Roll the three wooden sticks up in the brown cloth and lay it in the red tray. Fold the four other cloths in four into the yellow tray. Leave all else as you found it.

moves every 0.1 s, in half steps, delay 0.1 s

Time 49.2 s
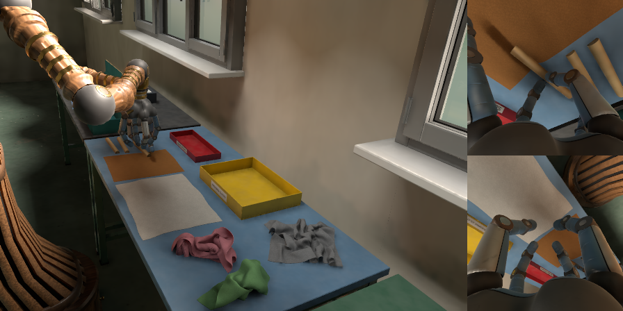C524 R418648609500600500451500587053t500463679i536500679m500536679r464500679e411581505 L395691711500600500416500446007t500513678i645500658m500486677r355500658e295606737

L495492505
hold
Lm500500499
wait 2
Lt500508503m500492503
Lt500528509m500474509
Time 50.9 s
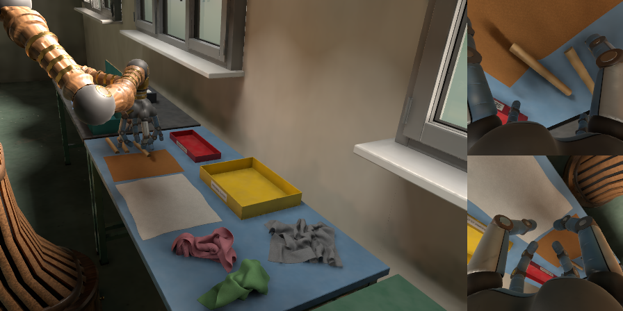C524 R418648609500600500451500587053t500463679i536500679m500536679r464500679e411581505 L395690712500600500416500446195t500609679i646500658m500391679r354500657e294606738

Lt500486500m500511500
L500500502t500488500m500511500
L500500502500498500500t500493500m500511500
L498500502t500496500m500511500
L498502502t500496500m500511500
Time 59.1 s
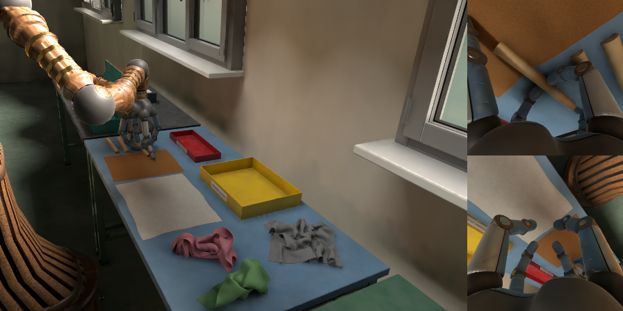C524 R418648609500600500451500587053t500463679i536500679m500536679r464500679e411581505 L395703715500600500417500444018t500519662i645500659m500481662r354500657e295609734

Lt500499499i499500500m500502498r502500502
Lt500498498i495500504m500504497r505500505
Li493500506r508500506
Li494500505r508500506
Li494500505r508500506
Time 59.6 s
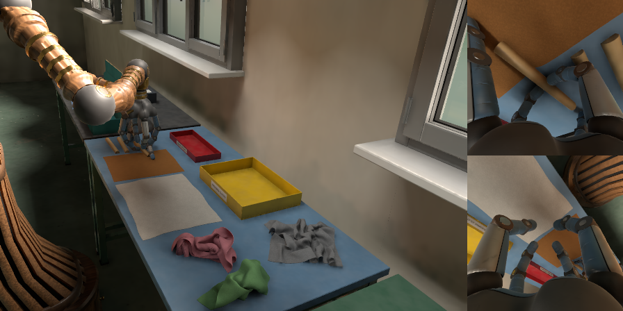C524 R418648609500600500451500587053t500463679i536500679m500536679r464500679e411581505 L395703714501600500417500444016t500518662i640500663m500482662r360500662e295609734

Li494500505r508500506
hold
Li494500505r508500506
hold
L498502500
hold
Lr508500505
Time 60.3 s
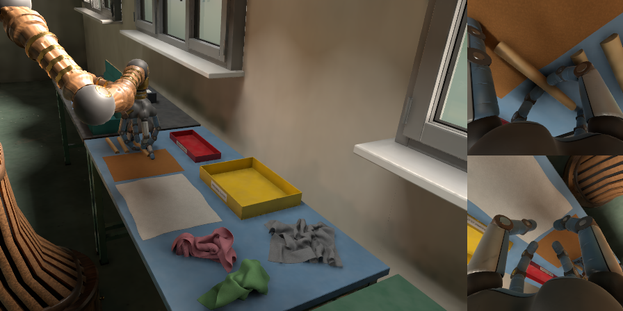C524 R418648609500600500451500587053t500463679i536500679m500536679r464500679e411581505 L395703715501600500417500444016t500518662i638500665m500482662r363500665e294609734

L496500499
hold
Lr508500505
hold
hold
L498494500i495500503r508500505
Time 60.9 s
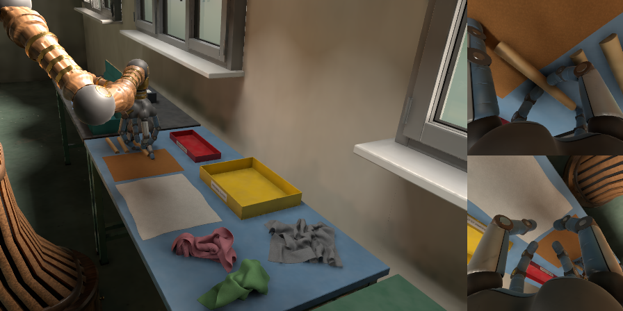C524 R418648609500600500451500587053t500463679i536500679m500536679r464500679e411581505 L395702715500600500417500444016t500518662i637500666m500482662r366500667e294608734

L498488500
L498484500i495500503r508500505
L498480500i493500504r507500504
L498480500
L498482502i494500504
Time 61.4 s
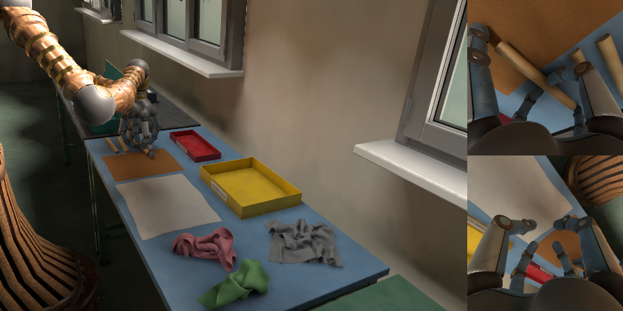C524 R418648609500600500451500587053t500463679i536500679m500536679r464500679e411581505 L395699714500600500417500444016t500518662i628500671m500482662r377500673e294608735

L498488502i495500503r502500501
hold
Li499500500
Li499500500
L498498498
L502496490500502502500
L508496481
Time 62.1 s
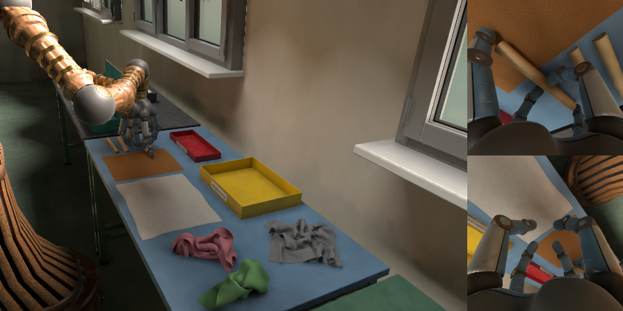C524 R418648609500600500451500587053t500463679i536500679m500536679r464500679e411581505 L395697714500600500417500444016t500518662i622500674m500482662r379500674e294608736

L514494474500502500500
L517492467
L520492465500504498500e532496493
L520494463e534494493
L520496465500502500500
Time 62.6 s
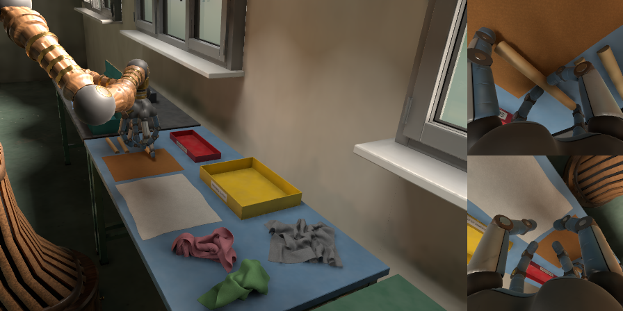C524 R418648609500600500451500587053t500463679i536500679m500536679r464500679e411581505 L399695707500600500416500446016t500518662i622500674m500482662r379500674e300607734

L518498465500504500500
L518498465
L520498465498502498500
L520500465
L518500465500502500500
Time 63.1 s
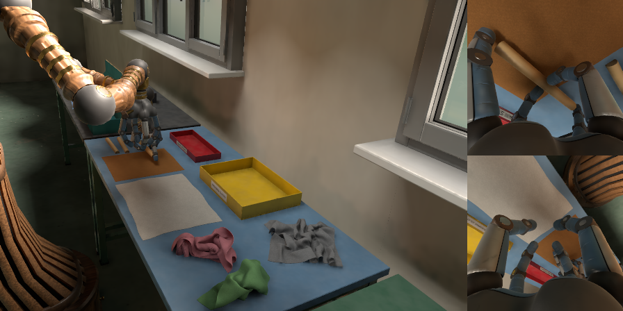C524 R418648609500600500451500587053t500463679i536500679m500536679r464500679e411581505 L406695697500600500415500448016t500518662i622500674m500482662r379500674e308608730

L520500465500504500500
L520500465e537494488
L520502465500502498500
L519502467500504498500
L517502469
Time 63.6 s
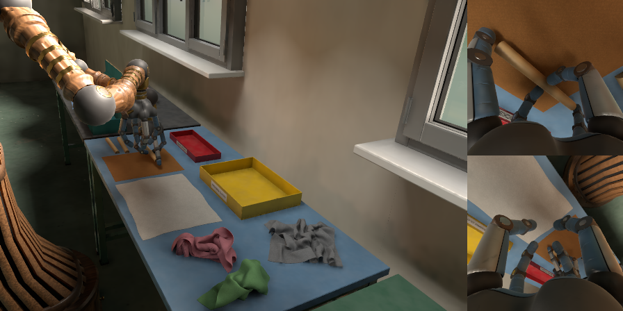C524 R418648609500600500451500587053t500463679i536500679m500536679r464500679e411581505 L412696687499600500413500450016t500518662i622500674m500482662r379500674e317607725

L514502474
L510502480
L507500487
L501500494500502500500
hold
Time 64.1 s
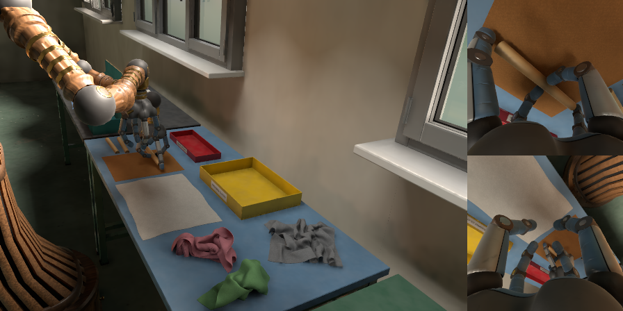C524 R418648609500600500451500587053t500463679i536500679m500536679r464500679e411581505 L416697680500600500413500451016t500518662i622500674m500482662r379500674e322607721

hold
hold
hold
L498500502
L498504502
L498508502
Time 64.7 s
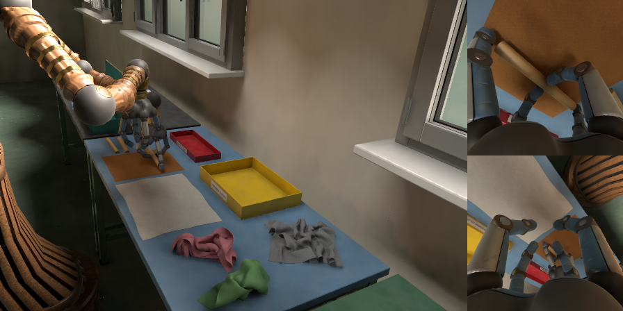C524 R418648609500600500451500587053t500463679i536500679m500536679r464500679e411581505 L416697680499600500412500452016t500518662i622500674m500482662r379500674e322607721

L498510502498500498500
L496508501
L495508503
L498506502
hold
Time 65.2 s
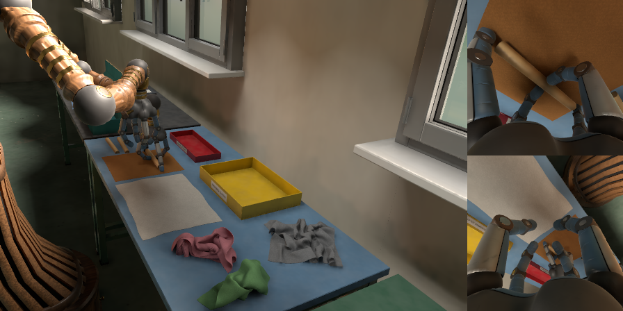C524 R418648609500600500451500587053t500463679i536500679m500536679r464500679e411581505 L416700681500600500412500452016t500518662i622500674m500482662r378500674e321608720

L498502502
hold
hold
L498498502
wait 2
L498500500500500500500
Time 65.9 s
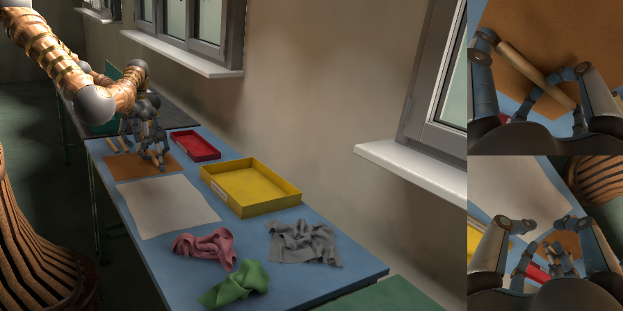C524 R418648609500600500451500587053t500463679i536500679m500536679r464500679e411581505 L416700681500600500412500452016t500518662i622500674m500482662r378500674e322608720

Li499500500
Lt500500499i504500498m500501498r496500498
Lt500504500i514500492m500496500r486500492
Lt500508501i520500487m500491501r480500487
Lt500508501i517500488m500491502r482500487
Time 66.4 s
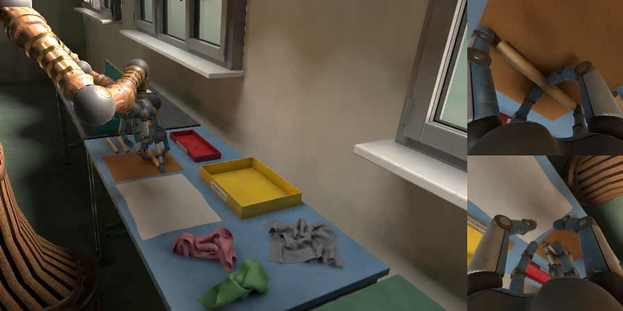C524 R418648609500600500451500587053t500463679i536500679m500536679r464500679e411581505 L416700681500600500412500452018t500520662i627500671m500482661r374500672e322608720

Li512500490r488500490
Li506500495
hold
hold
hold
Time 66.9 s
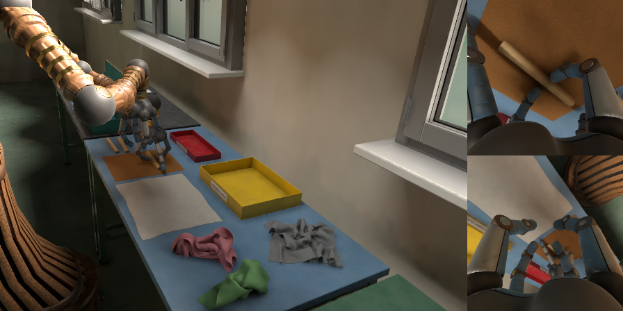C524 R418648609500600500451500587053t500463679i536500679m500536679r464500679e411581505 L416700681500600500412500452035t500528663i646500657m500473663r354500657e322608720

L496482501t500499500m500501500
L493466503
L488464508
L478468516
L467474530
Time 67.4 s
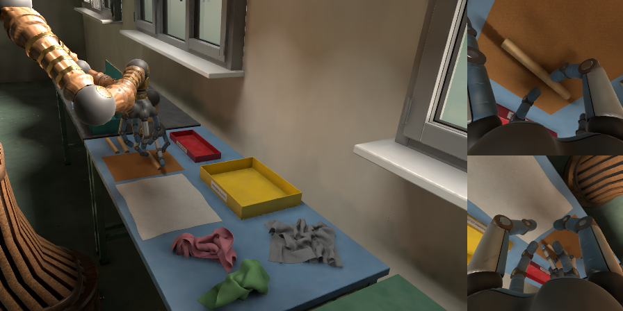C524 R418648609500600500451500587053t500463679i536500679m500536679r464500679e411581505 L415694682500600500412500452033t500527663i646500658m500474663r354500657e320607722

L456480542500502500500e458500532
L446486550e447498536
L439488555e440500532
L437490556e438500530
L437494556e439498528
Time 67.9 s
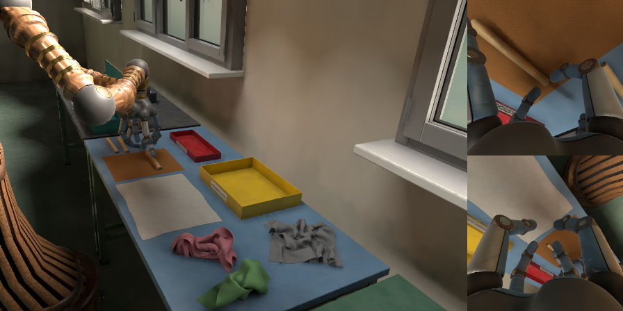C524 R418648609500600500451500587053t500463679i536500679m500536679r464500679e411581505 L401689694501600500412501453033t500527663i646500658m500474663r354500657e305608731

L442498553e444496525
L444500549500502502500e448494524
L443502547e448492522
L441502545e446492521
L439504544500502502500e447490519
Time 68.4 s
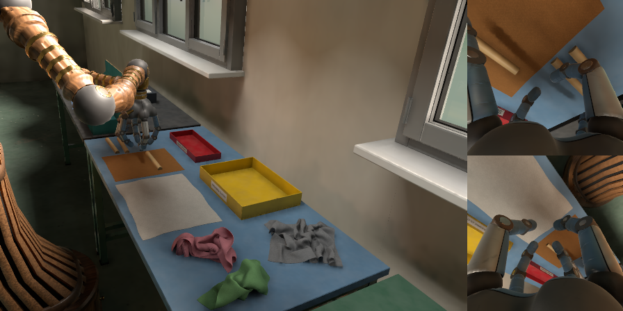C524 R418648609500600500451500587053t500463679i536500679m500536679r464500679e411581505 L385689708501600500411501454033t500527663i646500658m500474663r354500657e286607738

L441504545
L448506544
L454510541
L464514535
L473518529
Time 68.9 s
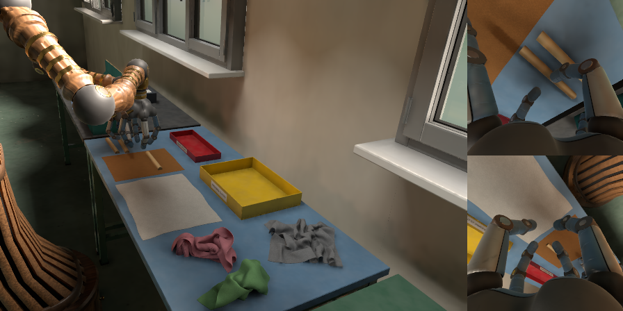C524 R418648609500600500451500587053t500463679i536500679m500536679r464500679e411581505 L371691720501600500411500454033t500527663i646500658m500474663r354500657e270604742

L483520521502502500500
L489520512
L495512505500500500500
hold
hold
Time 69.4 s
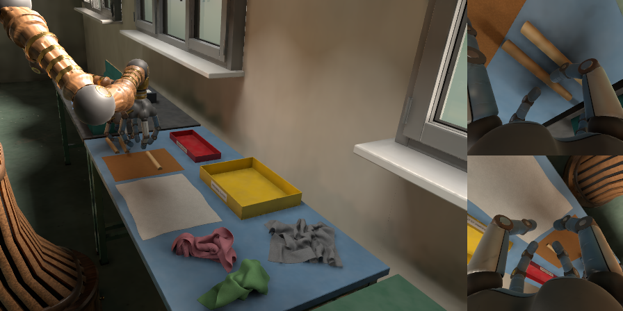C524 R418648609500600500451500587053t500463679i536500679m500536679r464500679e411581505 L368696725501600500411500455033t500527663i646500658m500474663r354500657e267604742

hold
L498502500
L498508500
L498512500
L500512500
L502512500
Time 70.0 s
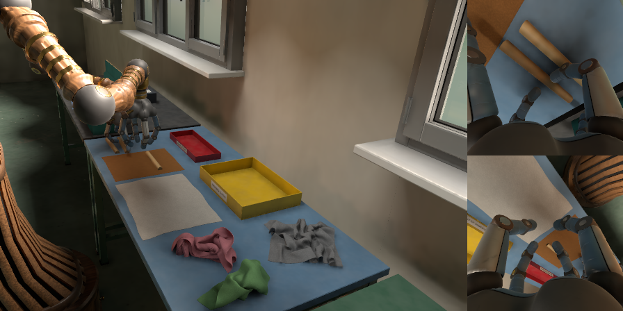C524 R418648609500600500451500587053t500463679i536500679m500536679r464500679e411581505 L368698725500600500411500455033t500527663i646500658m500474663r354500657e267604742

L502512500
L502510500
L503508503
L505506505
L509506506
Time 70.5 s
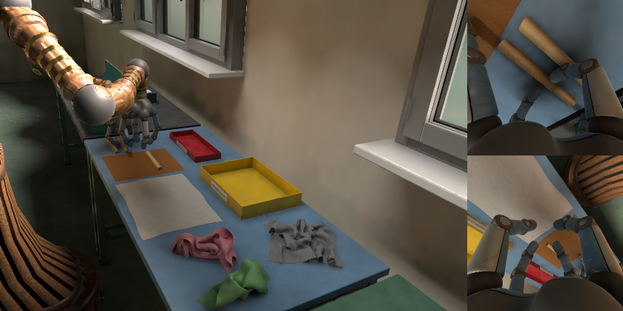C524 R418648609500600500451500587053t500463679i536500679m500536679r464500679e411581505 L369701725500600500411500455033t500527662i646500658m500474663r354500657e268605741

L509508506502498500500
L507508504
L503504503500500498500t500501501e509496504
L502502502
hold
